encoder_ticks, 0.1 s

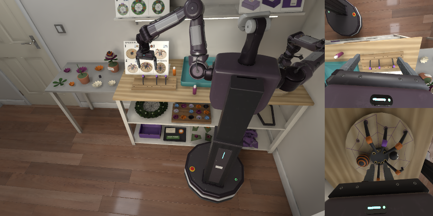R joints 104 43 -122 67 -69 24 17, 585 -342 125, 1 12 -99, -99 -14 -3, 25. L joints 156 8 93 113 40 51 126, 192 587 320, 0 0 -100, 0 100 0, 110. Torso joints 730. Base. Camera -766 145 1031, 63 24 -74, 28 -96 -7
3234,2534,657,2808,1258,2323,2245,25,3822,2138,3110,3329,2499,2629,3486,110,730,0,0,2048

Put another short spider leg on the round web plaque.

3257,2436,621,2824,1267,2318,2145,25,3824,2136,3109,3329,2499,2632,3485,110,729,0,0,2048
